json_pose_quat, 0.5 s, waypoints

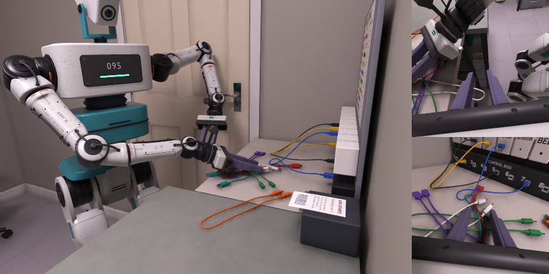R 470 340 820, 54 76 -36, 81 -58 -1, 42. L 255 286 844, 35 -66 -67, -89 -46 0, 30. Base. Camera 1013 -391 1193, -71 64 -27, 68 73 -4
{"right": {"position": [0.470, 0.340, 0.820], "rotation": [0.261, -0.734, -0.374, -0.503], "gripper": 0.042}, "left": {"position": [0.255, 0.286, 0.844], "rotation": [0.209, 0.781, -0.475, 0.349], "gripper": 0.030}, "base": [0.000, 0.000, 0.000]}

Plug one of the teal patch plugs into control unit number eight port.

{"right": {"position": [0.468, 0.312, 0.849], "rotation": [0.239, -0.753, -0.393, -0.471], "gripper": 0.043}, "left": {"position": [0.251, 0.309, 0.874], "rotation": [0.187, 0.806, -0.453, 0.332], "gripper": 0.031}}
